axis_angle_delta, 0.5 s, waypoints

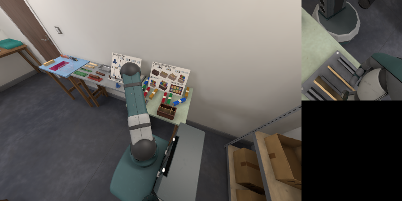R 376 -443 62, 4 -60 -80, -5 80 -60, 0, tips 15 34 124, 19 54 107, 6 43 74. Base. Head -64 50. Camera -26 103 855, 28 -58 -77, -90 -44 0

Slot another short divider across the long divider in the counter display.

position: 0.0 -0.2 -0.6; rotation: -0.59 -0.30 -0.75 0.5; gripper: 0.1; thumb: 0.2 0.2 -0.1; index: 0.0 0.0 0.0; middle: 0.0 0.0 0.0
base: 0.0 0.0 0.0
